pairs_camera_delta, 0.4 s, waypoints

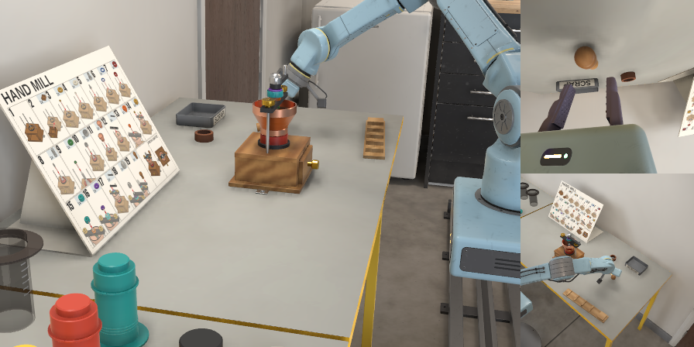R 30 -161 1828, -58 77 26, 4 35 -94, 49. Base. Camera 1312, 2 -94 -35

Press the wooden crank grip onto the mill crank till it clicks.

position x=-3 y=+39 z=+25 rotation rx=+0.0 ry=-1.2 rz=-0.4 | base forward=+0 left=+0 turn_left=+0.0
